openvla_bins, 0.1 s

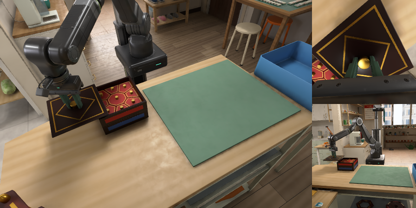R -305 2 675, 6 68 73, -100 2 6, 29. Base. Camera 616, -6 -69 -72

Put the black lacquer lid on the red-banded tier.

141 120 134 128 128 129 44 128 128 128
